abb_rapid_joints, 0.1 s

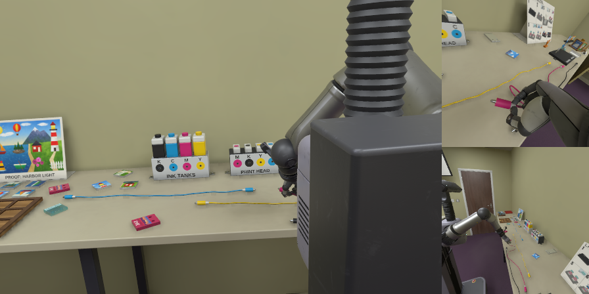R joints 125 4 35 103 83 56 -4, 536 -36 67, 38 27 -89, 31 -94 -15, 0, tips 12 32 89, 16 43 91, 5 37 53, -9 36 47. Torso joints 729. Base. Camera -338 207 490, 96 -6 -29, -8 -99 -6
MoveAbsJ [125.0,4.2,34.8,103.3,82.9,56.0,-3.9], vmax, fine, tool0;
g_MoveTo 0.0;
Set_thumb [12.1,31.7,89.2];
Set_index [16.0,43.5,91.4];
Set_middle [5.3,37.5,53.1];
Set_ring [-8.7,36.0,47.3];
Set_torso [729.4];
Set_base [0.0,0.0,0.0];

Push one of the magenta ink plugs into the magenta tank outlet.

MoveAbsJ [125.6,8.6,32.8,103.0,91.1,61.3,-0.6], vmax, fine, tool0;
g_MoveTo 0.1;
Set_thumb [16.0,39.7,86.2];
Set_index [18.0,34.5,86.4];
Set_middle [5.3,38.0,52.7];
Set_ring [-8.7,37.0,46.3];
